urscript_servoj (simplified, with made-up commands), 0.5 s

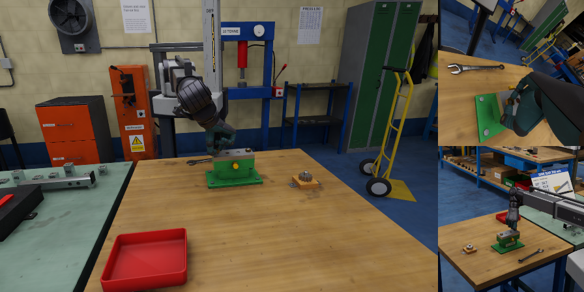R joints -22 87 221 30 -111 -126, 595 299 98, 0 0 -100, -88 47 0, 0, tips 19 32 105, 18 62 105, 7 32 71, -8 28 66, -17 31 57. Torso joints 709. Base. Camera 1295 414 394, -92 -15 -36, -15 99 -2
servoj([-0.3761, 1.5270, 0.221, 0.5192, -1.9341, -2.1910])
rq_move(255)
set_thumb([0.019, 0.032, 0.105])
set_index([0.018, 0.062, 0.105])
set_middle([0.007, 0.032, 0.071])
set_ring([-0.008, 0.028, 0.066])
set_little([-0.017, 0.031, 0.057])
set_torso([0.709])
set_base([0.000, 0.000, 0.0000])

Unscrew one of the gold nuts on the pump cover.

servoj([-0.3148, 1.5216, 0.137, 0.6452, -1.4790, -1.5266])
rq_move(238)
set_thumb([0.018, 0.027, 0.104])
set_index([0.018, 0.065, 0.105])
set_ring([-0.008, 0.028, 0.065])
set_little([-0.016, 0.031, 0.057])
set_base([0.000, 0.000, -0.0002])
